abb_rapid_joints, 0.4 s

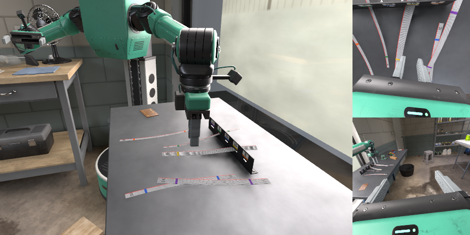R joints 52 56 -61 137 22 -28 -135, 512 -64 1110, 60 79 -10, 80 -60 9, 110. L joints 48 61 -26 57 -120 100 105, 576 726 921, -1 -1 -100, 84 54 -1, 27. Torso joints 637. Camera 983 912 1173, -79 -46 -41, -50 87 -1
T_ROB_R: MoveAbsJ [52.4,56.3,-60.9,137.1,22.5,-27.5,-135.1], vmax, fine, tool0;
T_ROB_R: g_MoveTo 110.0;
T_ROB_L: MoveAbsJ [48.2,61.3,-25.8,56.9,-119.8,100.4,105.0], vmax, fine, tool0;
T_ROB_L: g_MoveTo 27.5;
Set_torso [637.2];

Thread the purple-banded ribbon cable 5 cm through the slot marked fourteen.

T_ROB_R: MoveAbsJ [52.4,56.3,-60.9,137.2,22.4,-27.5,-135.1], vmax, fine, tool0;
T_ROB_L: MoveAbsJ [62.7,49.2,-33.5,39.1,-128.2,96.6,95.8], vmax, fine, tool0;
